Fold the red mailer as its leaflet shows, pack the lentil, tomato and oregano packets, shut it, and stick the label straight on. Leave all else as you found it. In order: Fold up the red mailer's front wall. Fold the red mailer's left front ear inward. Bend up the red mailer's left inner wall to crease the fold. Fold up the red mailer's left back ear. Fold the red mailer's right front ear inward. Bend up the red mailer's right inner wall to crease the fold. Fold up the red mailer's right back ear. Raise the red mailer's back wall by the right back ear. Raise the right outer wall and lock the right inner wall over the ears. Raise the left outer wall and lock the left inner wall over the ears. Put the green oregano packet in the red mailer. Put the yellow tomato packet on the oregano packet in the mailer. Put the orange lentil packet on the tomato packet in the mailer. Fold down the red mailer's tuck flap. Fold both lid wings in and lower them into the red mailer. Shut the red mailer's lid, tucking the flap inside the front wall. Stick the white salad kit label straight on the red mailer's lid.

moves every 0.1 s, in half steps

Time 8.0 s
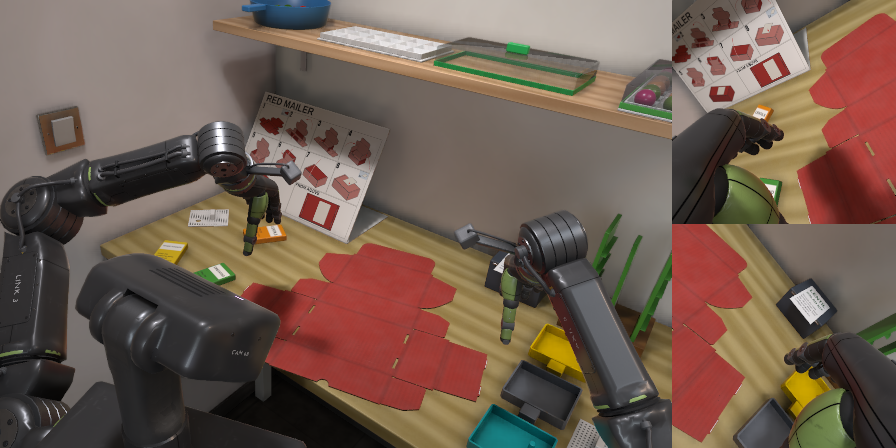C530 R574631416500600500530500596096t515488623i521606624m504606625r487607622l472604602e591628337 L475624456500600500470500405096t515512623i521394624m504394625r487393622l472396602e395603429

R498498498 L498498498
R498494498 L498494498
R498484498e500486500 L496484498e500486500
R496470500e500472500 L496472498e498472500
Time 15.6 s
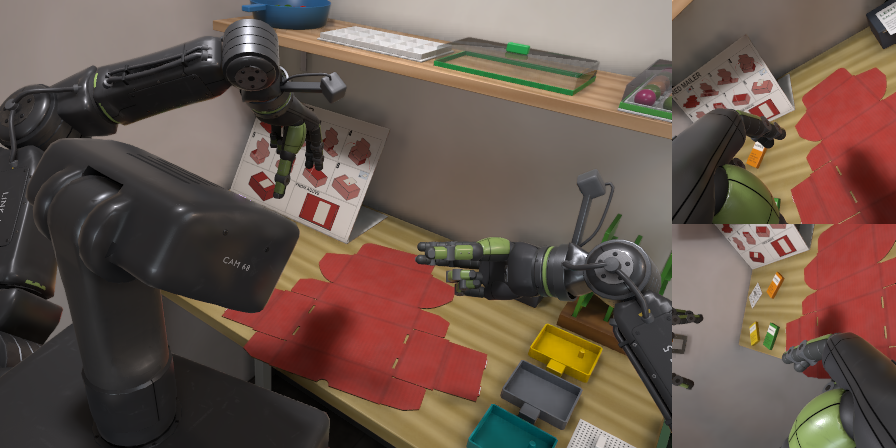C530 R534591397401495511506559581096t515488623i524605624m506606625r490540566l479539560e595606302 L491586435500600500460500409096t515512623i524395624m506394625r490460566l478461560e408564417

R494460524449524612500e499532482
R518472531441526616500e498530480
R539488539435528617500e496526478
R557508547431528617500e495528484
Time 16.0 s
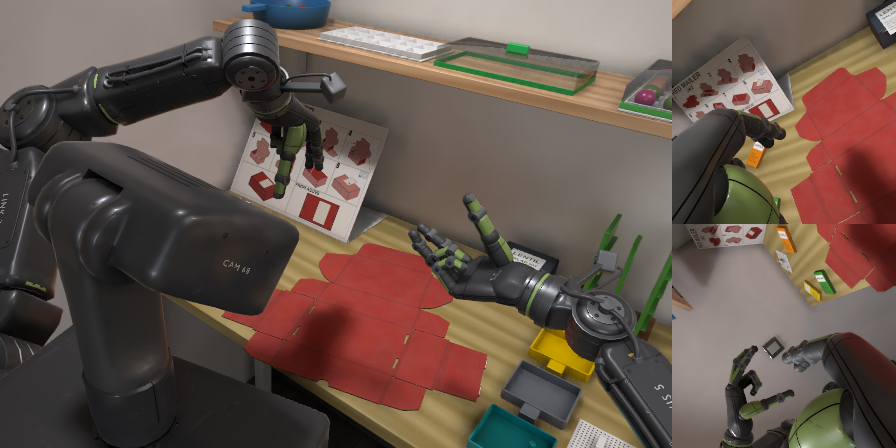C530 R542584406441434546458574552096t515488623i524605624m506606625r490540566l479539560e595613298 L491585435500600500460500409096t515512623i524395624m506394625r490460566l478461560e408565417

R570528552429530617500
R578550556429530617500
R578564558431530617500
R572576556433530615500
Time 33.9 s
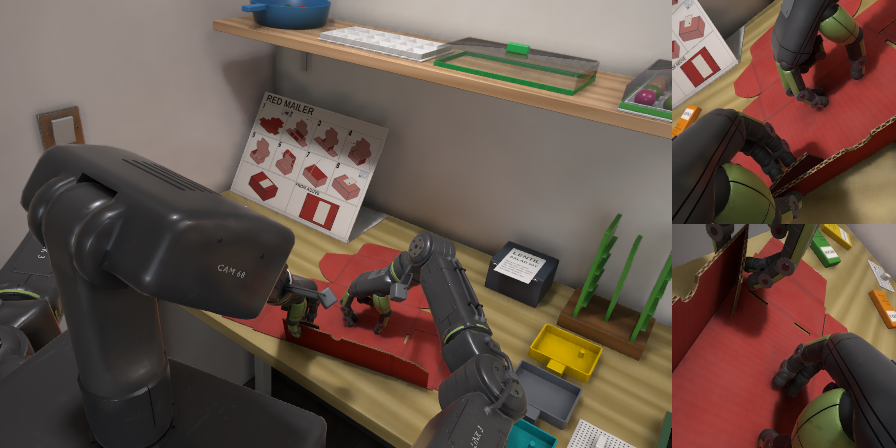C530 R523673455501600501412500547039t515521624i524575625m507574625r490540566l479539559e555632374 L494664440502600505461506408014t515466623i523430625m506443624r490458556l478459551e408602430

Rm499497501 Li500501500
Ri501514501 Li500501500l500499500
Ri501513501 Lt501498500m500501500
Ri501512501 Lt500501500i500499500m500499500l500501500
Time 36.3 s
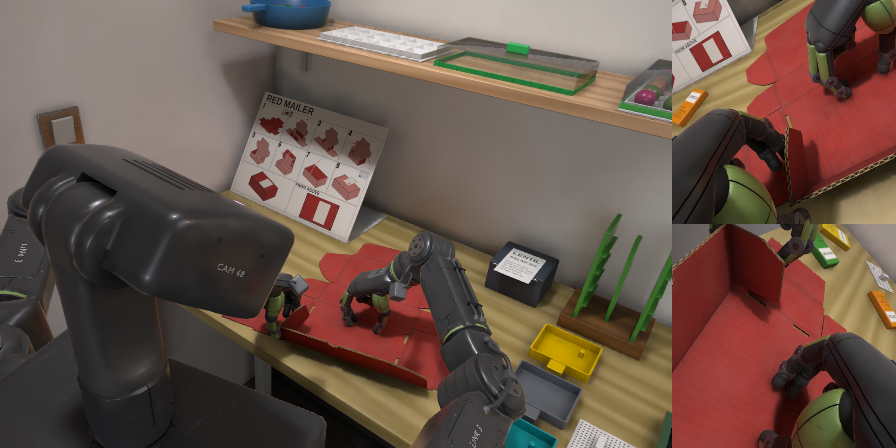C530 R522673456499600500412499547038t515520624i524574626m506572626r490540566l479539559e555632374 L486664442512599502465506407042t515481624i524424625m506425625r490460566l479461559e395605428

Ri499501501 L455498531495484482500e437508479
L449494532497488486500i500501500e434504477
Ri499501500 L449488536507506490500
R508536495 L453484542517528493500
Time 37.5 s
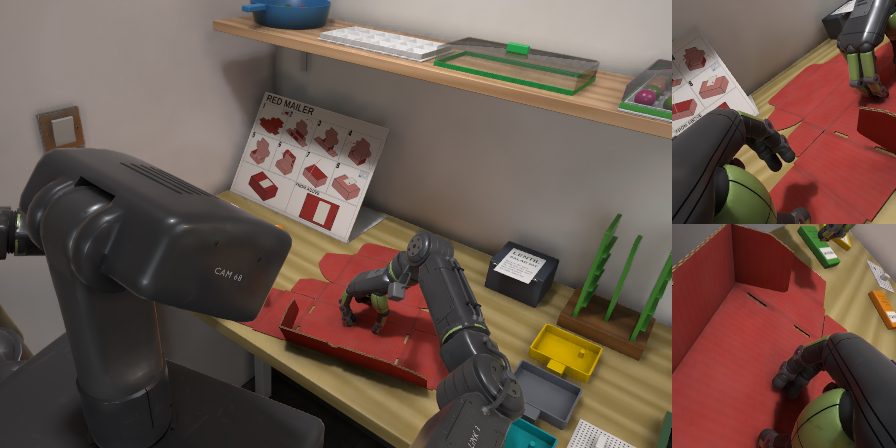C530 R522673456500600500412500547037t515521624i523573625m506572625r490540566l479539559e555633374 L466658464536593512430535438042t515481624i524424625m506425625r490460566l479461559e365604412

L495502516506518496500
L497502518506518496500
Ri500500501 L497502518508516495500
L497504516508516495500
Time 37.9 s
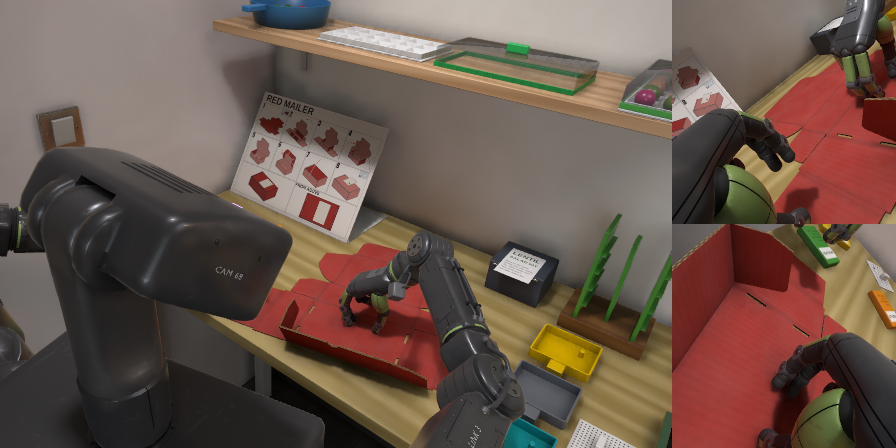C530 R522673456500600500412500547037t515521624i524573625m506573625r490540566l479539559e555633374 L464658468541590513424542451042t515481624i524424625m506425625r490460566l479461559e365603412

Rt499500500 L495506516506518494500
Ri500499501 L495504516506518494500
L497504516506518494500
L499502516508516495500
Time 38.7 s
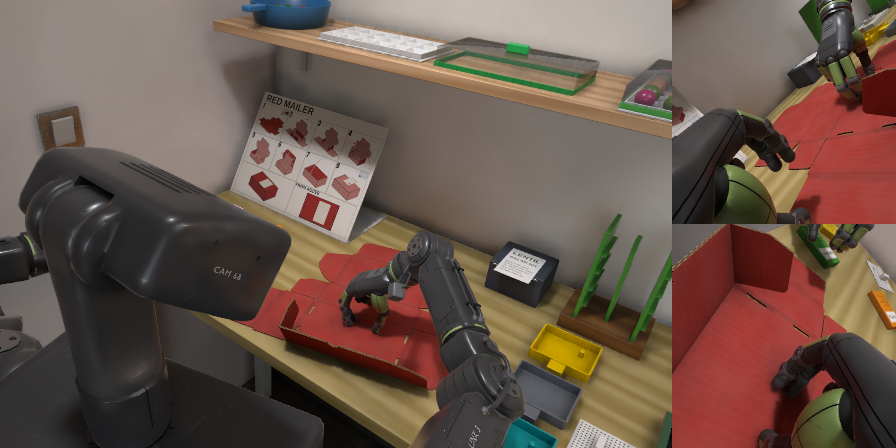C530 R522673456500600500412500547037t515521624i524573626m506573625r490540566l479539559e555633374 L462661477553584509418554480042t515481624i524424625m506425625r490460566l479461559e367622413

L498536528511528489500e545568514
Ri500499500 L503542512504514494500e532552504
L508534501e516534499
L510524497e508522497
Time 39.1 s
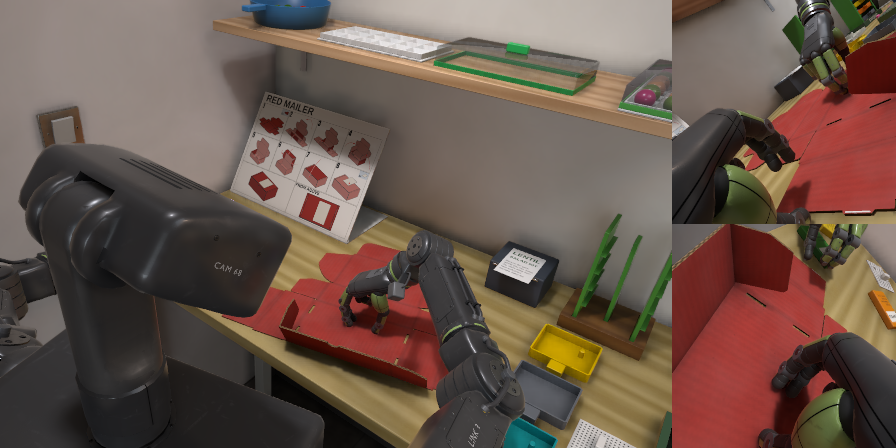C530 R522673456500600500412500547037t515521624i524573625m506573625r490540566l479539559e555632374 L463669479557582507419558490042t515481624i524424625m506425625r490460566l479461559e375634415

L514514495e506514498
Rm500499500 L519508493i500500501e504510498
L521506492t500502501e504512498
L517506493t500504501e504512498
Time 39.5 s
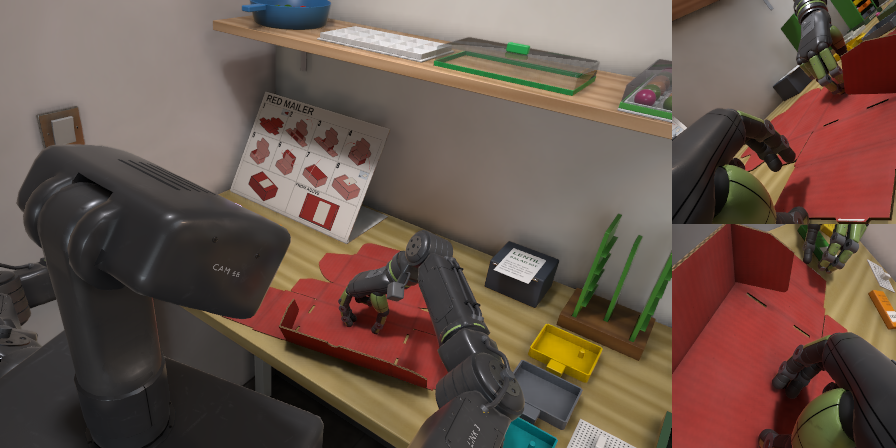C530 R522673456500600500412500547037t515521624i524573625m506572625r490540566l479539559e555632374 L465670478557582508419558490041t513480624i524424626m506425625r490460566l479461559e375636415

L514506495t502503501
Rt499501500 L512508497
hold
Lt504501501
hold
L512508497t505501501
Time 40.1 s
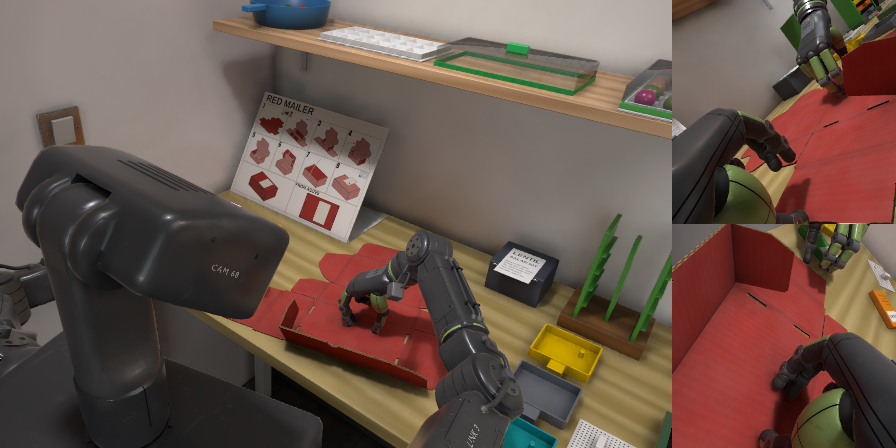C530 R522673456501600500412500547037t515521624i523573625m506572625r490540566l479539559e555632374 L465669478557582508419557490042t513482625i524424626m506425625r490460566l479461559e376636415

Ri501499501 L514504495t505501500
L515496493t506501500
Rm501500501 L515486493t506499500
Rt499501500 L517474493t507497500
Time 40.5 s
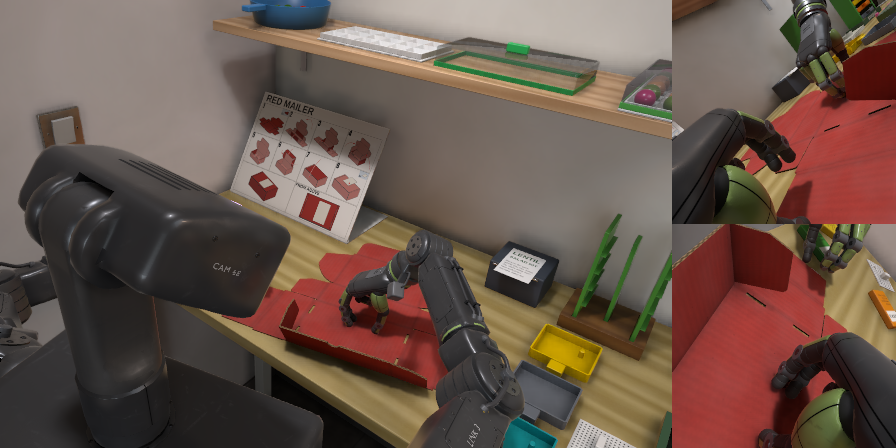C530 R522673456500600500412500547037t515521624i524573625m506572625r490540566l479539559e555632374 L466667478556582508418557490049t513489625i524424626m506425625r490460566l479461559e376636415

Ri500499501m500501500 L517468493500500498500t507493500
L517468493t504493500
L512468497t498498500
L512470495t496500500
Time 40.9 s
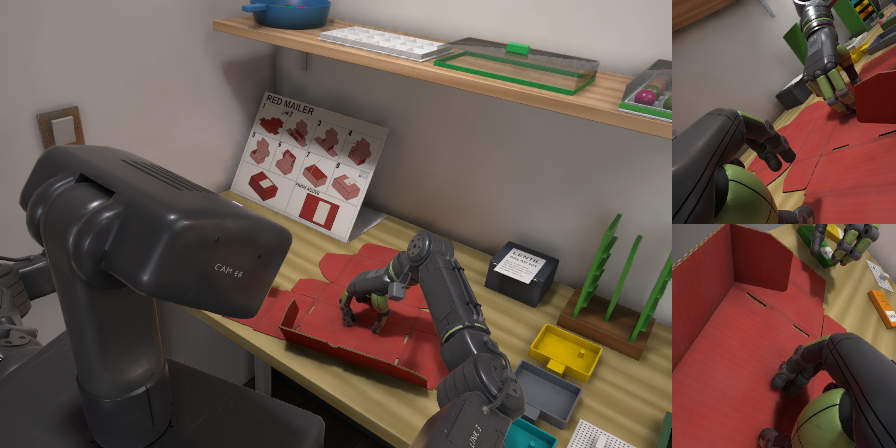C530 R522673456500600500412500547036t515522624i524573626m506573625r490540566l479539559e555633374 L469661477557582508419558491041t519481625i524424626m506425625r490460566l479461559e375634416

L515472493
L514476495
Ri499498501 L514482495
Rt499500500 L504490498
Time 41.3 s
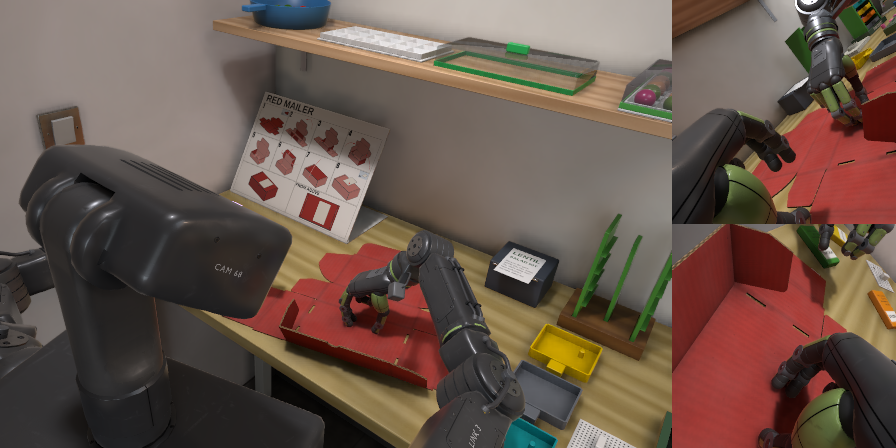C530 R522673456500600500412500547037t515521624i524573626m506573625r490540566l479539559e555632374 L472656475557582508419558490042t515481625i524424626m506425625r490460566l479461559e375632416

L492496505
L483496511
L483492515
L502490524500496500500
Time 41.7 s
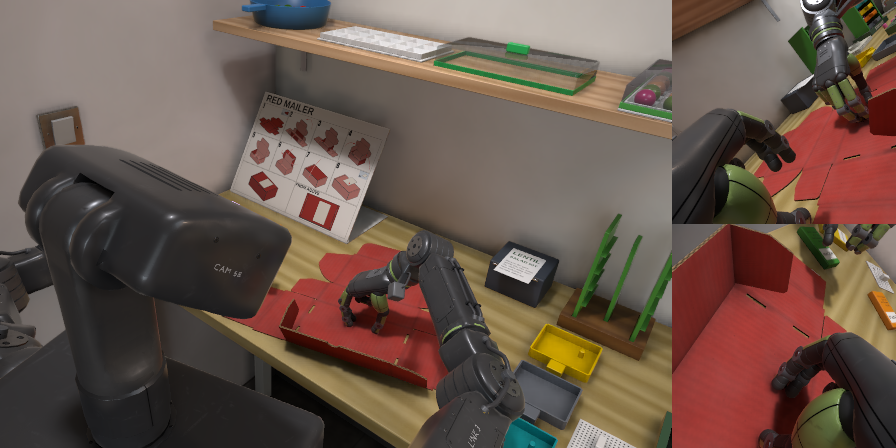C530 R522673456500600500412500547037t515521625i523572626m506573625r490540566l479539559e555633374 L468655478557582508419558490042t515481625i524424626m506425625r490460566l479461559e375631416

Ri500499500 L530492532500494500500e531492520
L551504538500492502500
L561512541500492502500
L565520539500494500500
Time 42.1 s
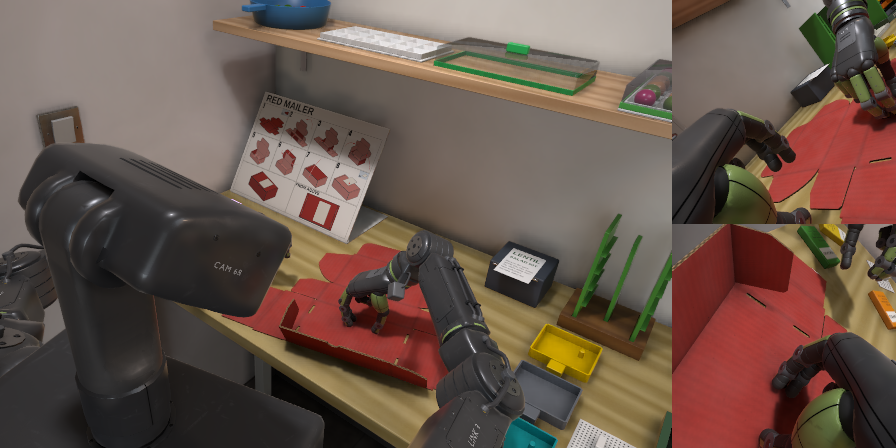C530 R522673456500600500412500547037t515521624i524573625m506573625r490540566l479539559e555632374 L479656486556582510419557486042t515481625i524424626m506425625r490460566l479461559e384631421

L565524535500494500500
L554522526
Rm500499500 L539514519502496500500
L521506512
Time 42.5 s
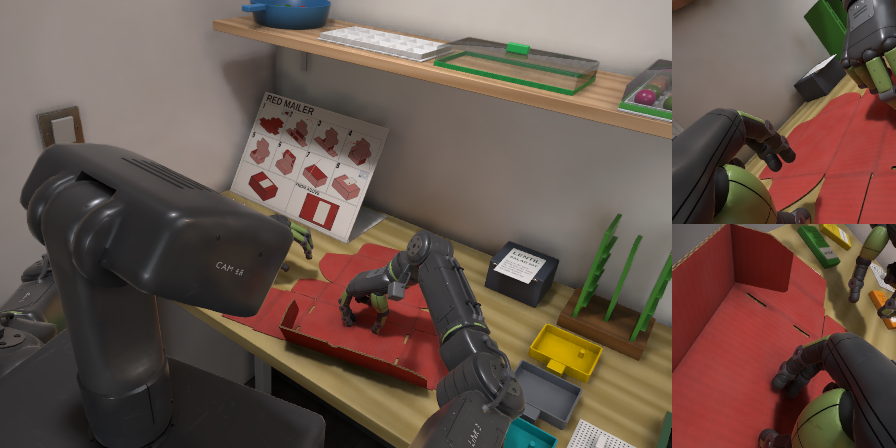C530 R522673456500600500412500547037t515521624i524573625m506573625r490540566l479539559e555632374 L489661492556582512420558483042t515481625i524424626m506425625r490460566l479461559e397634425

hold
hold
Rt500500499
hold
hold
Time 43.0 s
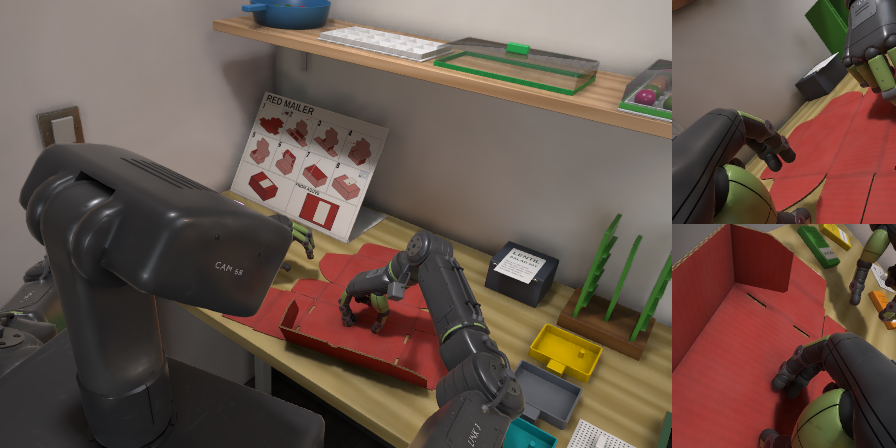C530 R522674456500600500412500547036t515521624i524572625m506572625r490540566l479539559e555632374 L489661492556582513420558483042t515481625i524424626m506425625r490460566l479461559e398634425

Rt500500501m500501501
Rm500501500 L504498496
Ri500499501
Rm500501500
hold
Rt500498500
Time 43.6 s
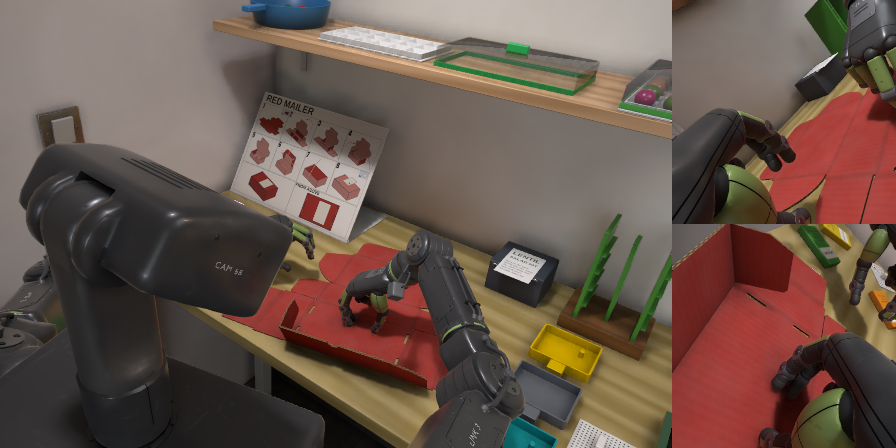C530 R522673456500600500412500547036t515522624i524572625m506573625r490540566l479539559e555632374 L489661492556582513420558483042t515481625i524424626m506425625r490460566l479461559e398634425

L498498498
L485498493
L463496485500502500500
L436494477500504500500e439494483
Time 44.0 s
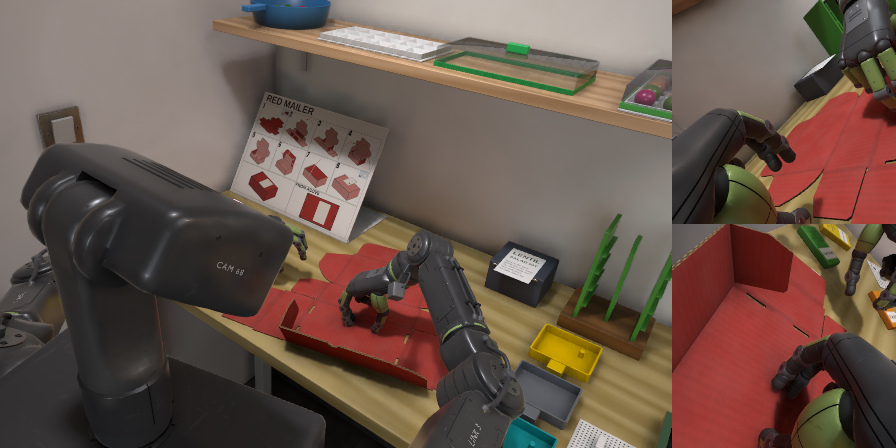C530 R522673456500600500412500547036t515522624i524572625m506573625r490540566l479539559e555632374 L484660490556582512420558484042t515481625i524424626m506425625r490460566l479461559e393634424

L418494470498506500500e426492474
Rt500498500 L413498463498508500500e426496468
L423506460500510500500
L443518465500508500500
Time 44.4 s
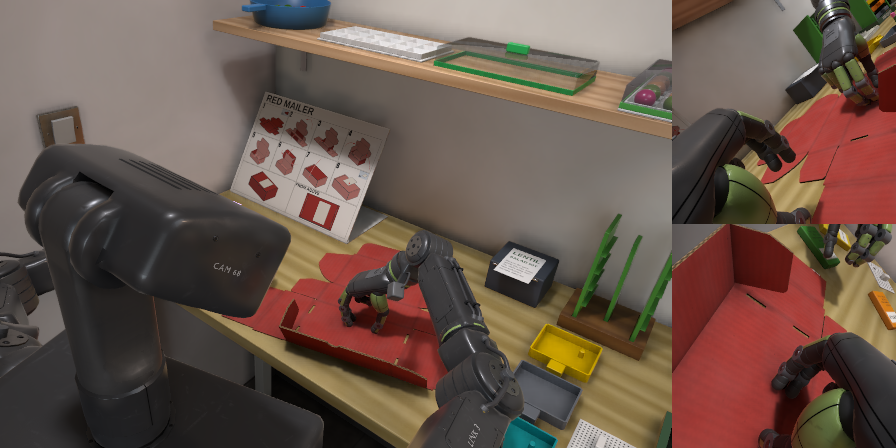C530 R522673456500600500412500547036t515521624i524572625m506573625r490540566l479539559e555632374 L465661482557582509419558489042t515481625i524424626m506425625r490460566l479461559e378633417

Rt500498501i500500501 L466528473500506500500
L487536485
L502536494
L510528497
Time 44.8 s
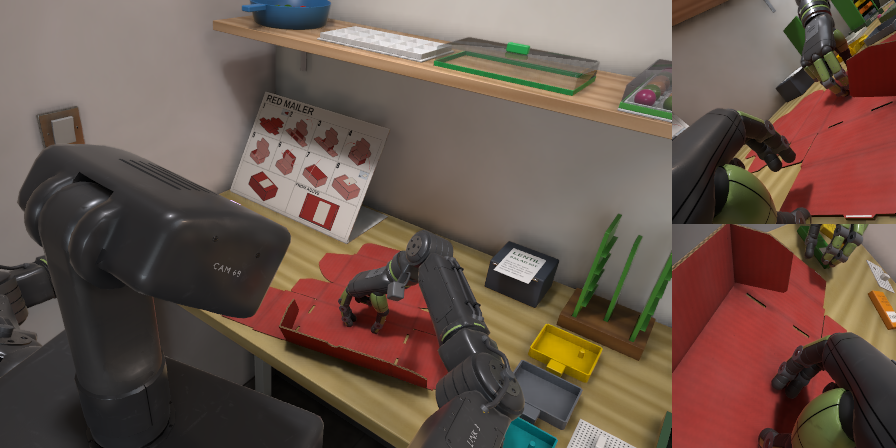C530 R522673456500600500412500547036t515522625i524572625m506573625r490540566l479539559e555632374 L463668479557581508419558490042t515481625i524424626m506425625r490460566l479461559e374636414

Ri500500501 L514518497
L516508495
L519504493
Rt500497500 L517502493
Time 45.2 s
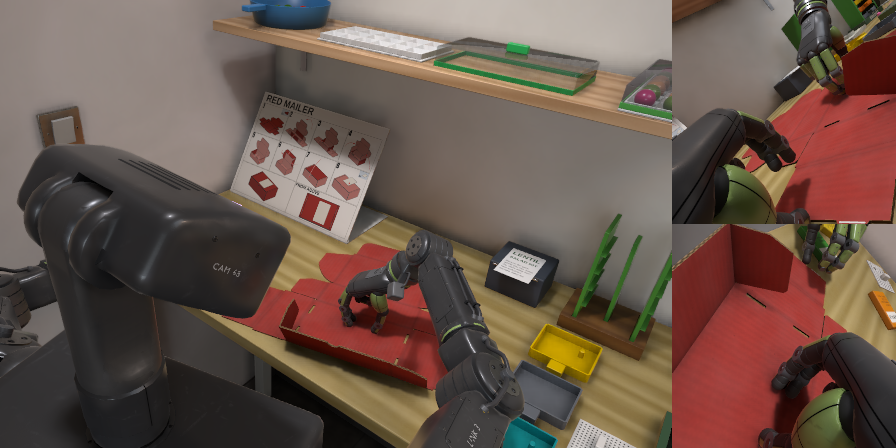C530 R522673456500600500412500547036t515522625i524572626m506573625r490540566l479539559e555632374 L465669478557582508419558490042t513482624i524424626m506425625r490460566l479461559e375638414

L517504493
hold
L510506497498502500500t504498500
Ri500501500 Lt504497500
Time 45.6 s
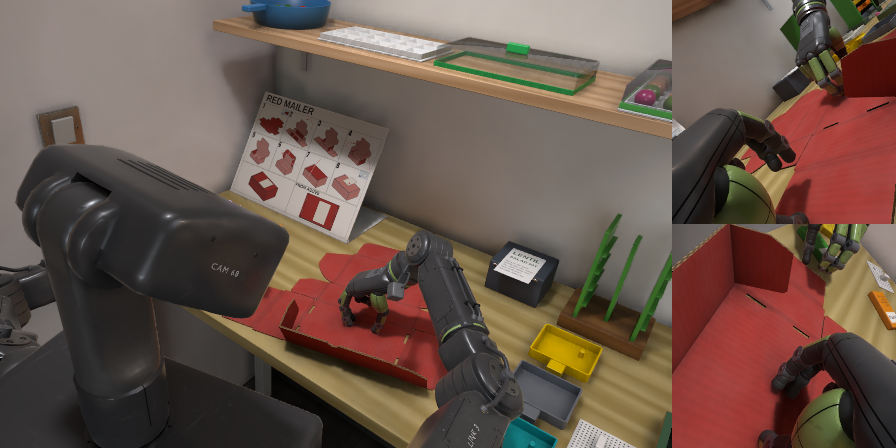C530 R522673456500600500412500547037t515520624i524572626m506573625r490540566l479539559e555632374 L465669478557582508419557490044t512484624i524424626m506425625r490460566l479461559e376637414

Ri500502500 Lt505496500
L510506497t505496500
Ri500501501 L514504495t506495500
L517502493
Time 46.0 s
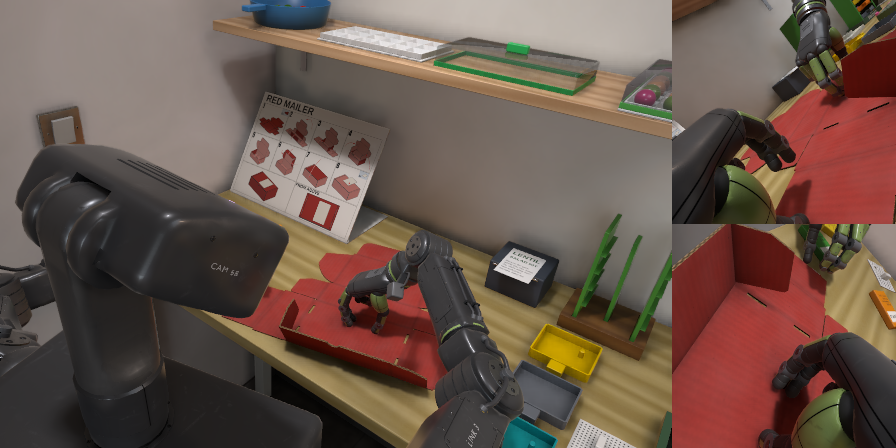C530 R522674456501600500412500547037t515521624i524572625m506573625r490540566l479539559e555632374 L466669478557582508418557490046t512486624i524424626m506425625r490460566l479461559e376637415

L521494492t507493500
Rt501498500 L521486492
L521476492t509489499e498486504
L519468491t510486499
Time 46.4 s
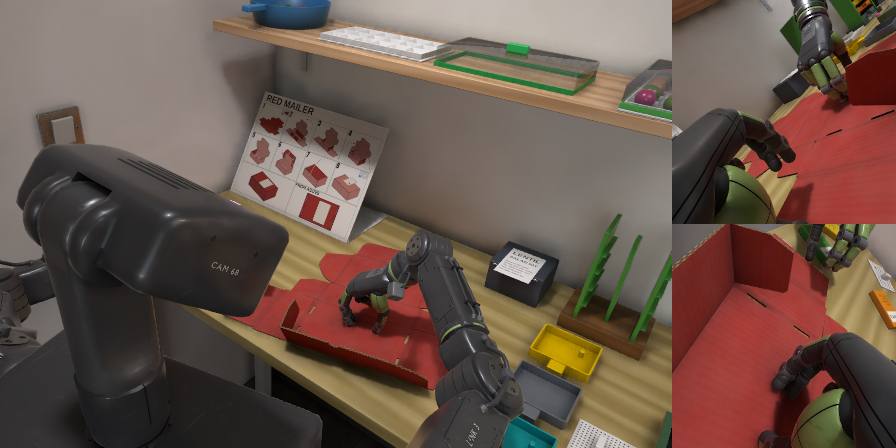C530 R522674456500600500412500547037t515520624i524571625m506572625r490540566l479539559e555632374 L467665478556582508418557490050t511490625i524424626m506425625r490460566l479461559e375635415

Rt501500501m500500501 L521466490t510484499
L523470490t510482498
Ri500504502 L525472488t510481498
Rt501502500 L527474488t511480497
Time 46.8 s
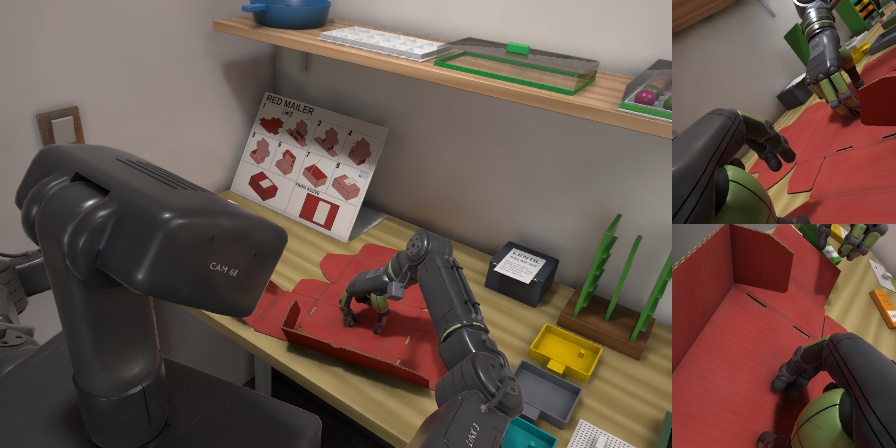C530 R522673456501600500412501547037t515519625i523570625m506572625r490540566l479539559e555632374 L469658476556582508418557491046t513486624i524424626m506425625r490460566l479461559e375632416

Ri500505502m500501501 L529480488t511481497
L525488490t510483497
Ri501506501 L510500497
Rt501502500i501506501m500501500 L494504506t504498501
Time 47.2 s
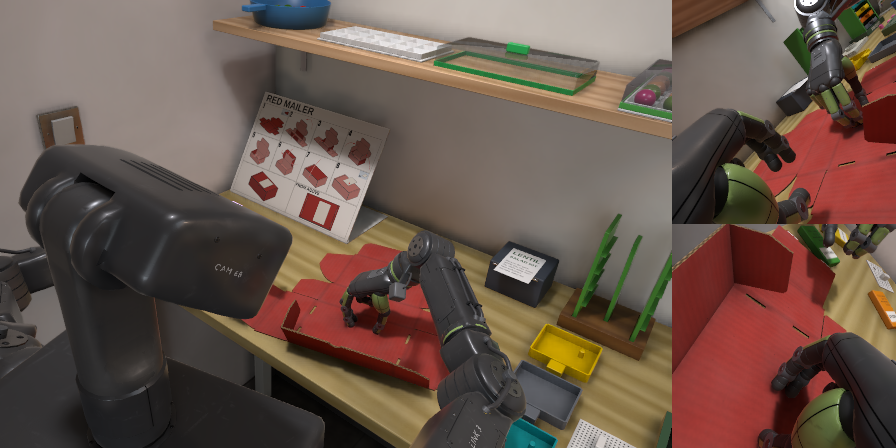C530 R523673456500600500412500547037t515521625i524572626m506573626r490540566l479539559e555632374 L472656475557582507419557491028t523468621i524424626m506425625r490460566l479461559e375631417

L481496513t496508503
L484490519500498500500t493512503
L508488529500494500500t493512502
Rm500499500 L535494535500492500500
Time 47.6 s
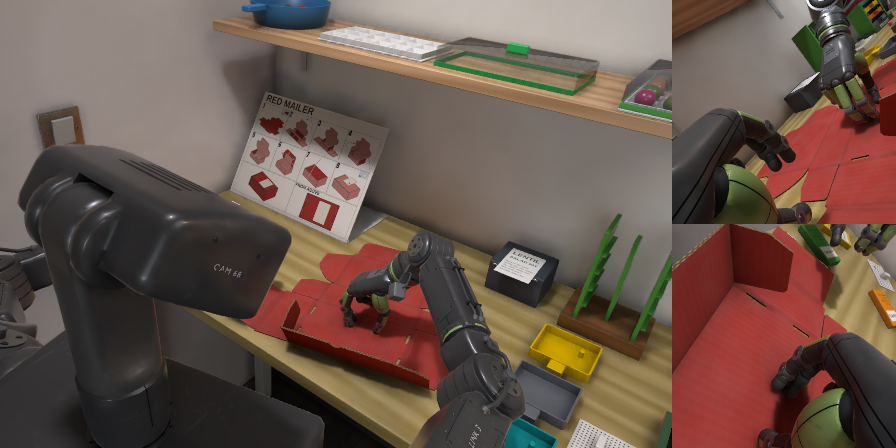C530 R523673456500600500412500547036t515521625i524572625m506573625r490540566l479539559e555632374 L471654480557582509419558488040t517479625i524424626m506425625r490460566l479461559e377631417

Rt500501499i500506501 L555506540500492500500t498504500
L565516541500492500500e562504529
L567522537500494500500e566504527
L562522533502496500500
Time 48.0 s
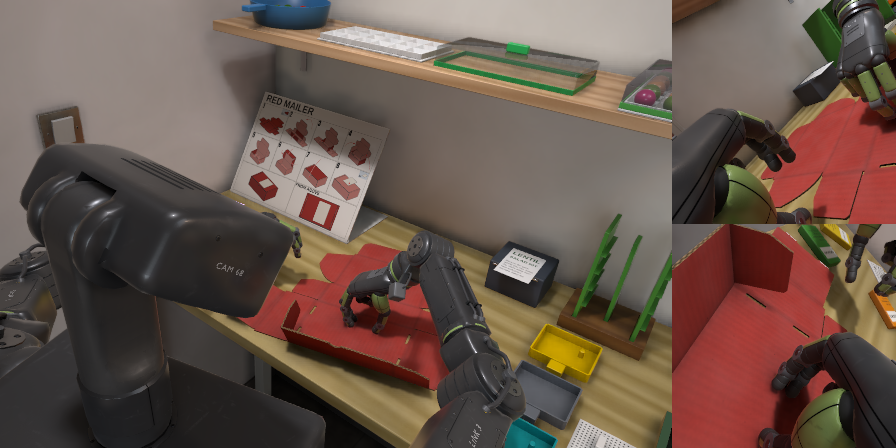C530 R522674456500600500412500547036t515521624i524571625m506573625r490540566l479539559e555632374 L484658488557582511420558484042t515482624i524424626m506425625r490460566l479461559e389632423

L548520524502496500500
L531510516
Rt500500501i500507502 L515504507500498500500
hold
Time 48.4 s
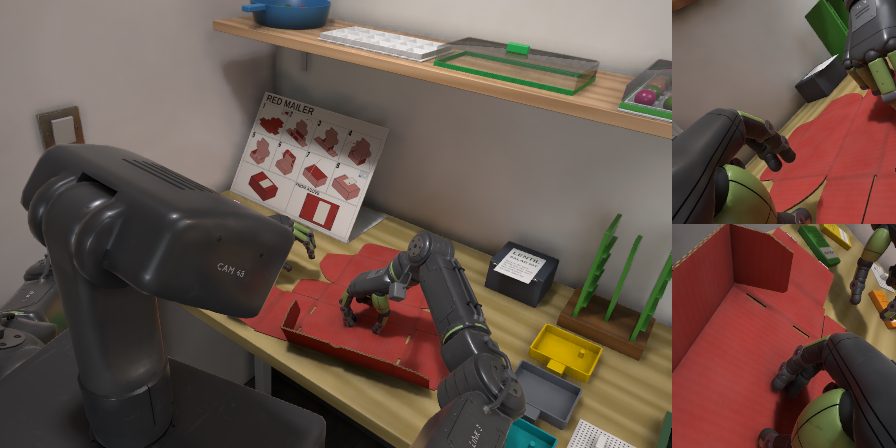C530 R522674456500600500412500547036t515522624i524571625m506573625r490540566l479539559e555632374 L490660491556582512420558483042t515482624i524424626m506425625r490460566l479461559e398633425

hold
Ri501508502
L500502500
Rt499499500 L500508502
L500516502
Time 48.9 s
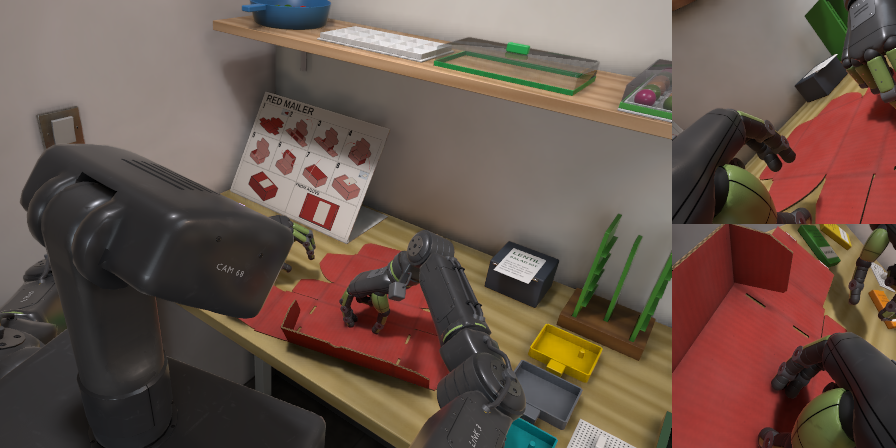C530 R522673456500600500412500547035t515522625i524571625m506573625r490540566l479539559e555632374 L490661492556582512420558483042t515482624i524424626m506425625r490460566l479461559e398634425

L502528500500500502500
Rt499498500i500509501 L502534498
L504532498
L506524498
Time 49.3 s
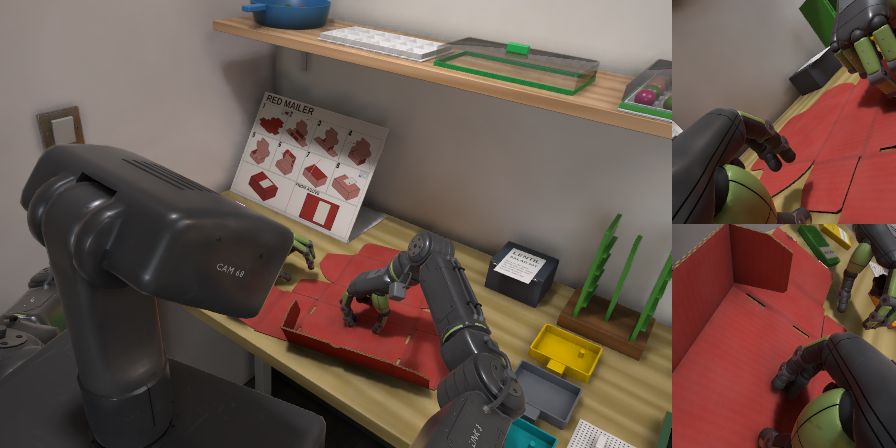C530 R522673456500600500412500547035t515522624i524572625m506573625r490540566l479539559e555632374 L490668491556582512420557483042t515482624i524424626m506425625r490460566l479461559e399637424

L512514497
Ri500510502m500499501 L517508493
L519504493
L517502493
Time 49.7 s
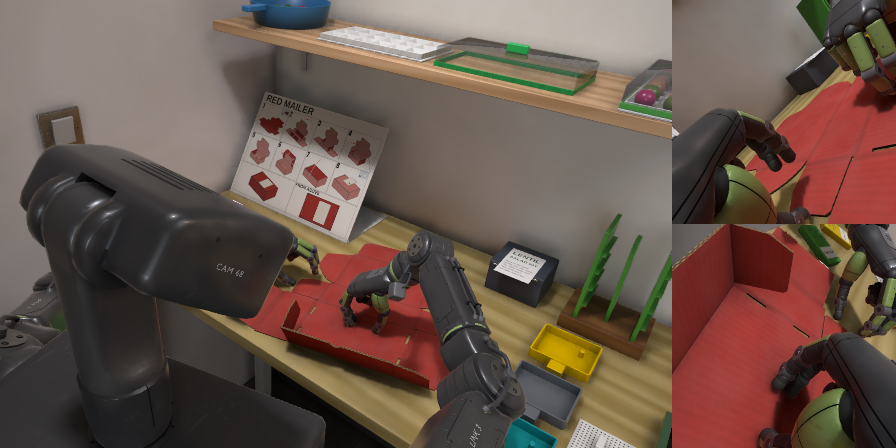C530 R522673456500600500412500547036t515521624i524571625m506573625r490540566l479539559e555632374 L493669490556582512420557483041t515481624i524424626m506425625r490460566l479461559e401638424

Rt499498500 L512502495t500501500
Rt499498500 L510502497
hold
Ri501511501
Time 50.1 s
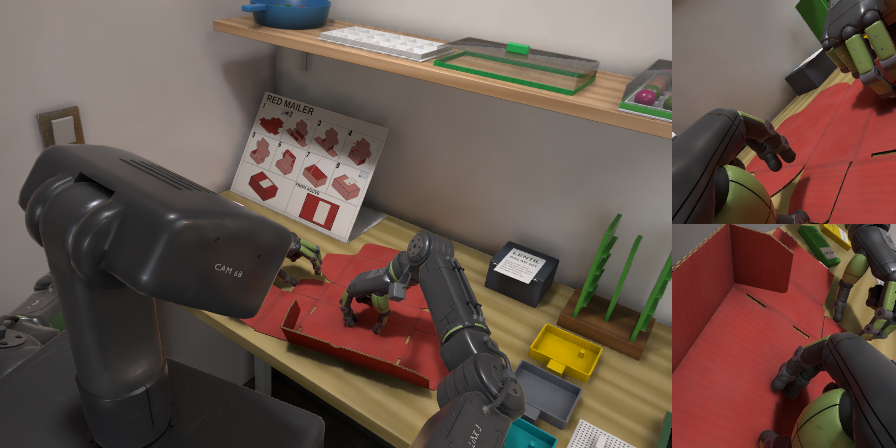C530 R522673456500600500412500547037t515520624i524571625m506572625r490540566l479539559e555632374 L494669490555582513419557483043t513483624i524424626m506425625r490460566l479461559e401638424

Ri501512501 Lt502499501
Lt503498501
Ri501512502
L508500497
Rt500500501 L510494497t504497500
Ri501513501 L510484497
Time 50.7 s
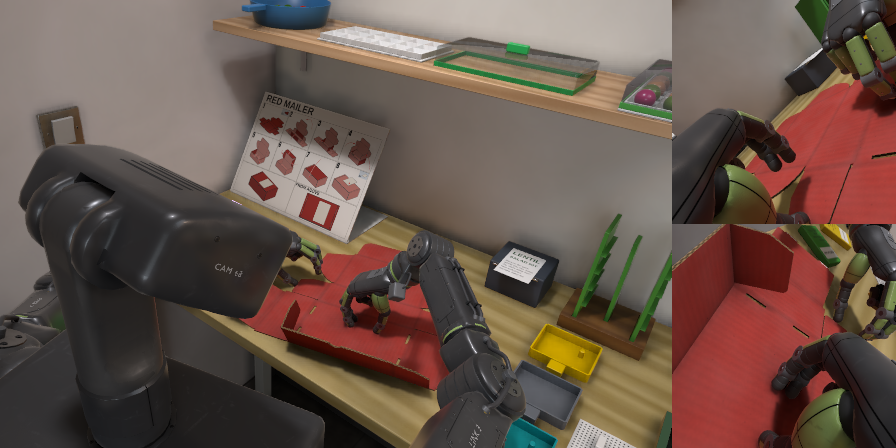C530 R522673456500600500412500547037t514520624i524571625m506572625r490540566l479539559e555632374 L494669490555582513419557483045t513484625i524424626m506425625r490460566l479461559e401638424

L512474495t505495499e496484506
Ri501513502m501500500 L515468493e496480506
Ri501513502m500499500 L517468493t506493499e500482506
Rt500500499 L521470492t506492499
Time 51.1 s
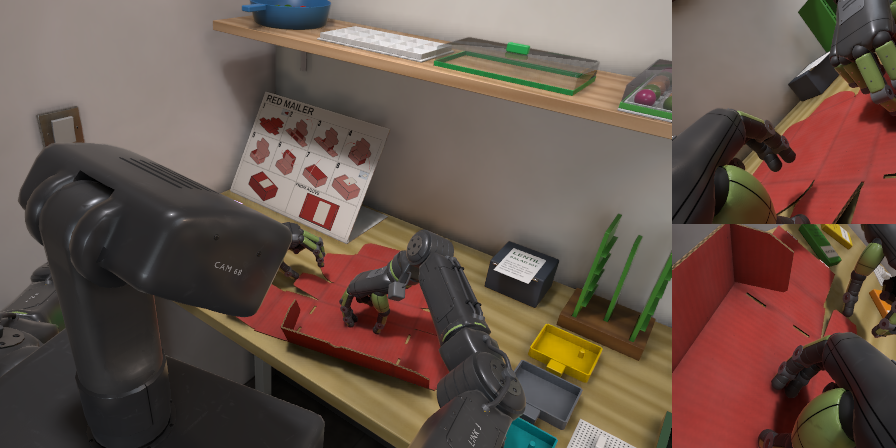C530 R523673456501600500412501547037t515521625i524572625m507573625r490540566l479539559e555632374 L495663489555582513419557483046t513486625i524424626m506425625r490460566l479461559e400634425

L523472490t507491499
L525476490t507490499
Rm500501500 L521484492t508490499
L512494495t507491499
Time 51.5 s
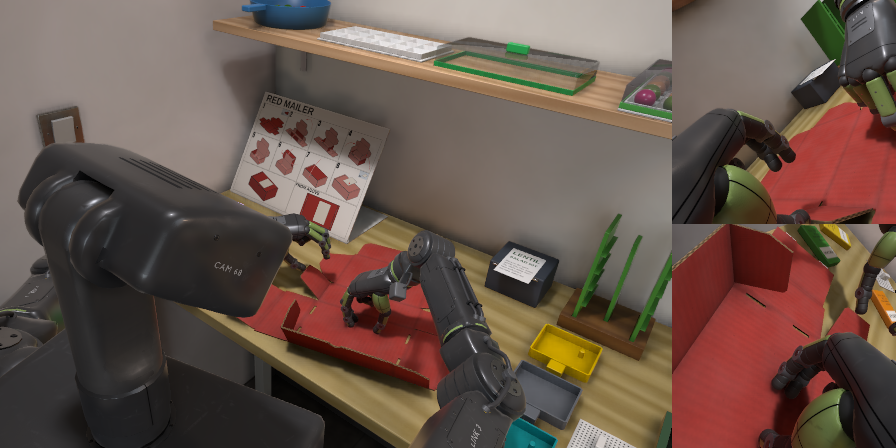C530 R523673456500600500412500547036t515521624i524572626m506572625r490540566l479539559e555632374 L498657488555582513419557483041t515481624i524424626m506425625r490460566l479461559e401631426

Ri501513501 L500504500
L485514507
L473524512t503500501
Rm500499500 L469532514t502502501
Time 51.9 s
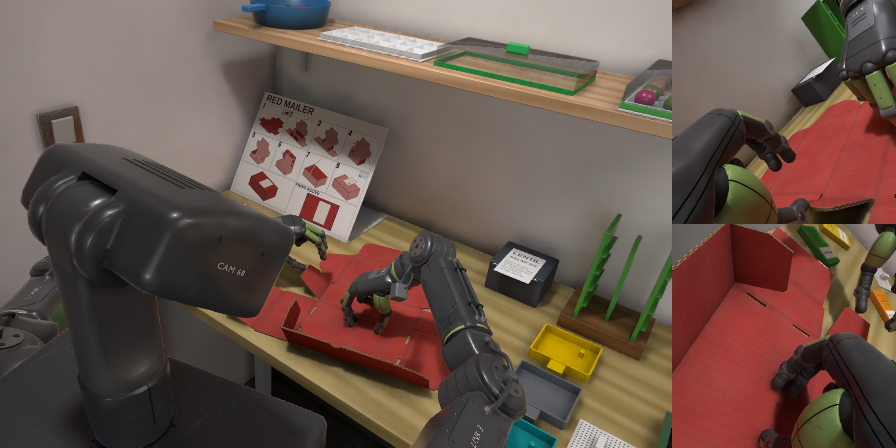C530 R523673455500600500412500547038t515521624i524573625m506573625r490540566l479539559e555632373 L495660489555582512419557483036t519475623i524424626m506425625r490460566l479461559e400633426

Ri500511501 L475534510t500503501
L492536503t497504501
Rt500500501 L510532497t496504501
L525518492t496504500
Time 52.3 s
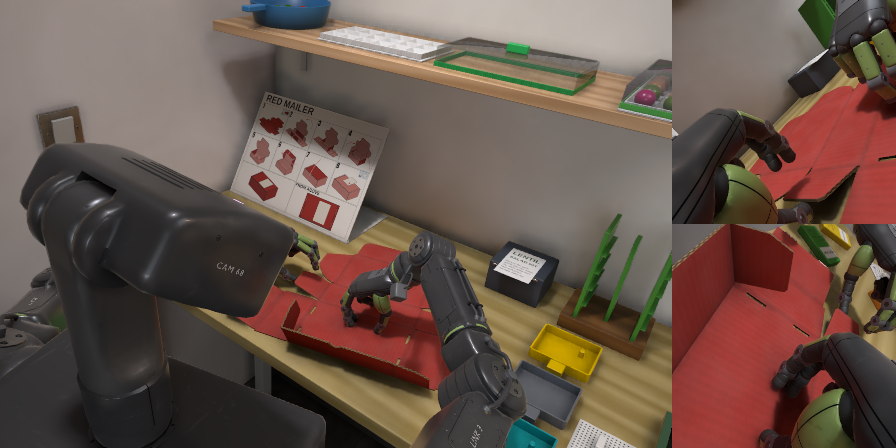C530 R523674455500600500412500547038t515521624i524573625m506573625r490540566l479539559e555632374 L493667490556582512420557483040t517479625i524424626m506425625r490460566l479461559e401637424

L533498489
Ri500510502 L531480488e505484508
Rt501500500 L529468488
L531464488
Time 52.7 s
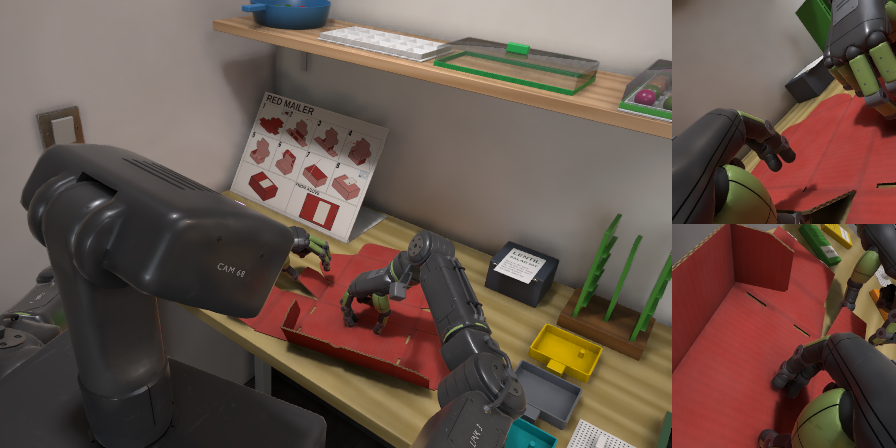C530 R523673455501600500412501547037t515521625i524573625m506573625r490540566l479539559e555632374 L499664487556582512420557483043t515482624i524424626m506425625r490460566l479461559e402635425

L537470487t500499500
L541480485
L543486483t501498500
L544498481t501497500
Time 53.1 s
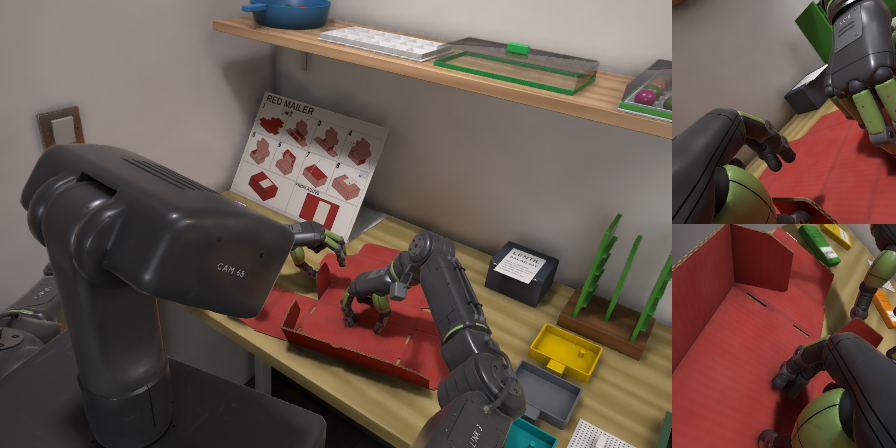C530 R523673455500600500412500547037t515521625i524573625m506572625r490540566l479539559e555632374 L507659484556582512420557483044t514483624i524424626m506425625r490460566l479461559e405632427

L543506483
L541516483t501497500
Rt501501500 L537524487t501497500e524506500
L529530488
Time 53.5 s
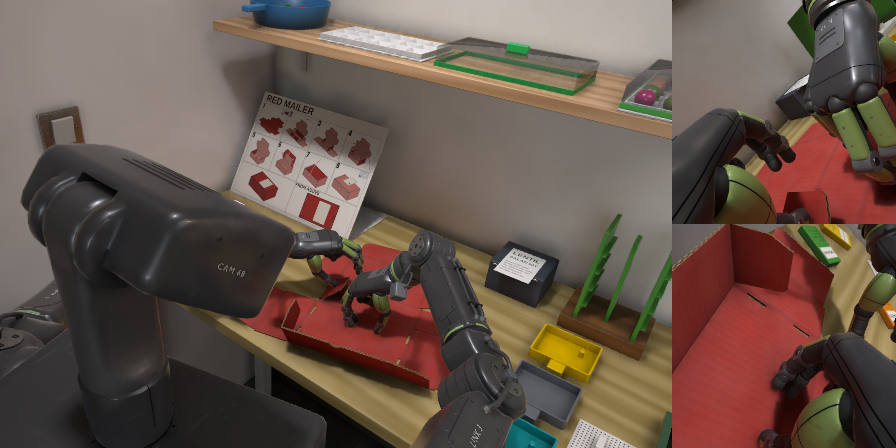C530 R523673455500600500412500547037t515521625i524573626m506572625r490540566l479539559e555632374 L516662480556582512420557483042t515481624i524424626m506425625r490460566l479461559e410633427

Ri501510502 L521528492
L514526495
Ri501509501 L508522499
L504514498t501500500
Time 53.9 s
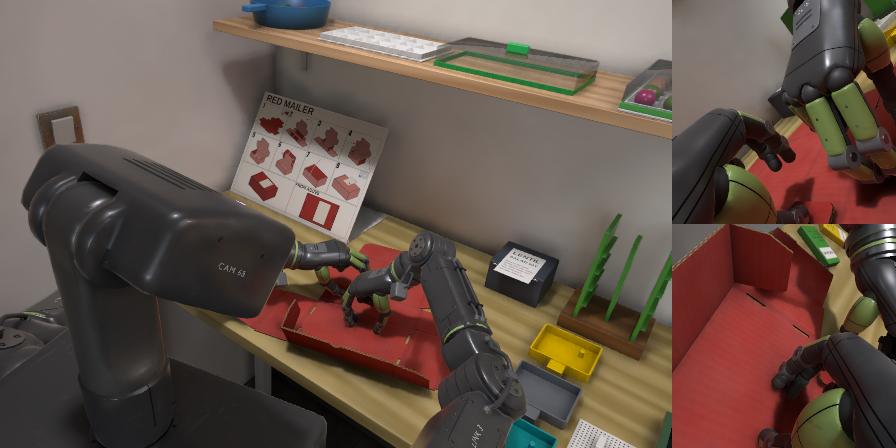C530 R523673456500600500412500547036t515521625i524573626m506572625r490540566l479539559e555632374 L519667479556582512420557483040t515479624i524424626m506425625r490460566l479461559e413636426

hold
L504510498t501503501
Lt501504501
Rt500499500 Lt501505501
Rm500501500 Lt501506501
R504534494t500494500i500515501m500506500 L502508500t501502500i500502499
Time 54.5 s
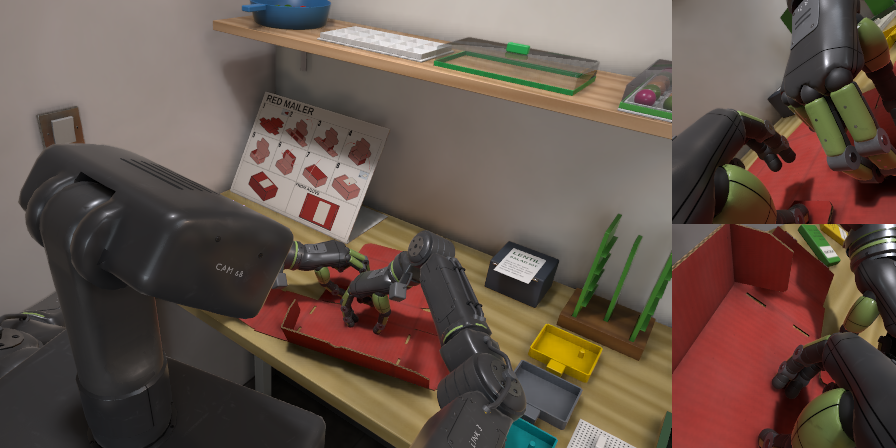C530 R523673455500600500412500547037t515521624i524573625m506572625r490540566l479539559e555632374 L519667479556582512420557483038t515478624i524424626m506425625r490460566l479461559e413636426

R504526494t500493500m500508500 L498500502t501494499i499505499m500503500r500500499l500500499
R504514494t500492500i500516501m500507500 L492488503t501485497i499508499m500507499r500500497l500500497
R505494492496504494500t500497500i500516501m500505500 L483470507500500502500t502477494i499511498m499511497
R503470486498510496500t500501500i500514500m500501500 L475458510498500506500t499507502i500498501m500500501r500500501l500501501
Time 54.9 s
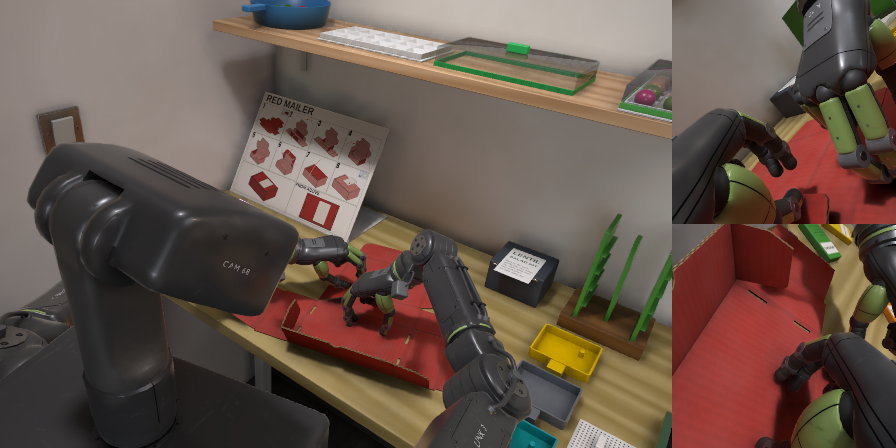C530 R524673455502600498413502549055t515514624i524587626m506580625r490540566l479539559e556632373 L517664481554583512419556483013t516461621i523434624m506433623r490460564l479460557e412634427

R504440476502518500500t500502500i500506499m500498500 L467458511497500512500t499515503i501495501l500500502
R513422465504526502500i500492499 L465456509496502520500t499517503l500500502e493440513
R522426456504538506500i500489500 L469452506496506526500l500500501e507432515
R528438448501550510500i500490500 L478446494496512528500
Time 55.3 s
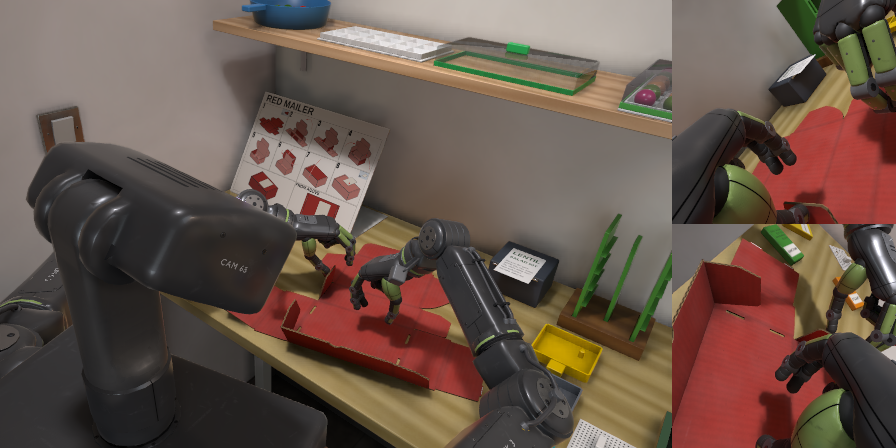C530 R527658448498600500427499568049t515516624i524581626m506578625r490540566l479539559e567631365 L510655483541591508411542484036t515479624i524428625m506428626r490460566l479461559e409622430

R535452443499562514500 L484452469496520530500
R537456441501570516500 L488458445498526532500
R535460437501574516500 L491468429498530532500
R531464436501574516500 L498482426498530530500
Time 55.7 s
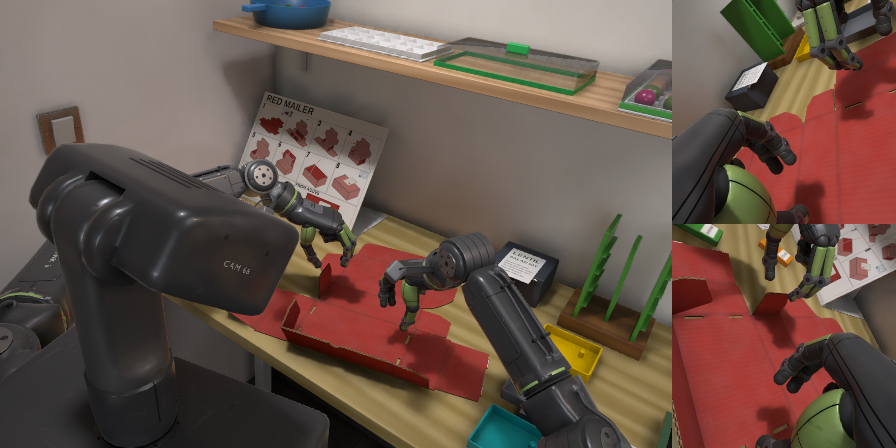C530 R535649435489599505471492595047t515516624i524578626m506578625r490540566l479539559e580633349 L507648471520598500402520503036t515479624i524428625m506428626r490460566l479461560e411611431

R523478436499572516500 L509508433500526526500e534474503
R515492435499572514500e526500450 L523530442502524522500
R507502436499574512500 L530548448503522518500
R501508438499576510500 L534554452501522516500
